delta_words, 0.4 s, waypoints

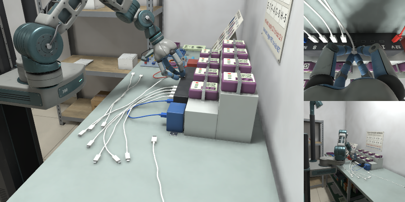R 116 382 1059, 57 81 -14, 73 -42 55, 14, tips 0 -23 157, 22 0 158, 0 10 159, -10 0 159. Base. Camera 1276, 0 44 90, 100 1 0

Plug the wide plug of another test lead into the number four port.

R left 7 up 2 away 1 tipaway 0 close 14t500508497i488500493m500483490r517500490 B500500500
